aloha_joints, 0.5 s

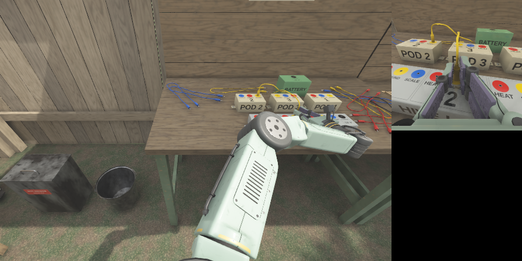R joints 22 99 116 66 150 89 -110, 866 -455 77, 97 17 -17, 18 -98 2, 11. Torso joints 612. Base. Head 0 40. Camera 241 0 501, 76 0 -64, 0 -100 0
[0.378, 1.736, 2.020, 1.148, 2.616, 1.550, -1.925, 0.09, 0.612, 0.000, 0.000, 0.000, 0.000, 0.700]

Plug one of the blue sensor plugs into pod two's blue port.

[0.378, 1.737, 2.019, 1.148, 2.616, 1.550, -1.923, 0.22, 0.613, 0.000, 0.000, 0.000, -0.001, 0.700]
